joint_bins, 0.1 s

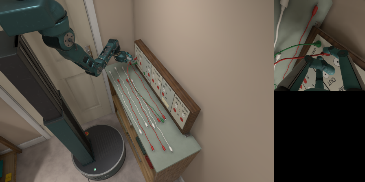R joints -43 19 82 -7 -94 41, 511 285 977, 77 2 -64, 64 2 77, 30, tips 0 30 106, 17 10 152, -17 10 152. Torso joints 836. Base. Camera 151 -727 1864, 23 59 -77, 92 -39 -2

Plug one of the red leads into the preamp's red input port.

128 127 130 128 127 128 52 128 128 128 128 128 128 128 128 128 128 128 128 128
